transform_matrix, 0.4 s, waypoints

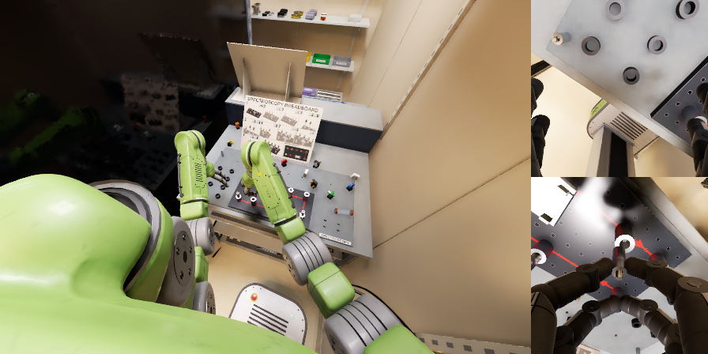R 465 239 136, 12 15 -98, -74 67 1, 7, tips 18 -11 146, 18 12 147, -18 6 144, -18 -6 144. L 416 434 110, 0 0 -100, 65 -76 0, 126, tips 18 74 147, 18 -74 147, -18 -74 147, -18 74 147. Base. Camera 101 33 761, 56 23 -79, 39 -92 0
right matrix: -0.660 -0.741 0.122 0.465 -0.725 0.671 0.153 0.239 -0.195 0.013 -0.981 0.136; gripper: 0.007; thumb: 0.018 -0.011 0.146; index: 0.018 0.012 0.147; middle: -0.018 0.006 0.144; ring: -0.018 -0.006 0.144
left matrix: 0.756 0.654 0.000 0.416 0.654 -0.756 -0.002 0.434 -0.002 0.001 -1.000 0.110; gripper: 0.126; thumb: 0.018 0.074 0.147; index: 0.018 -0.074 0.147; middle: -0.018 -0.074 0.147; ring: -0.018 0.074 0.147
base: 0.000 0.000 0.000

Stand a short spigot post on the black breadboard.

right matrix: -0.624 -0.770 0.133 0.459 -0.754 0.638 0.156 0.247 -0.205 -0.003 -0.979 0.109; gripper: 0.000; thumb: 0.018 -0.002 0.142; index: 0.018 -0.003 0.140; middle: -0.018 -0.002 0.141; ring: -0.018 0.002 0.141
left matrix: 0.756 0.654 -0.001 0.417 0.654 -0.756 -0.002 0.433 -0.002 0.001 -1.000 0.111; index: 0.018 -0.073 0.147; ring: -0.018 0.073 0.147
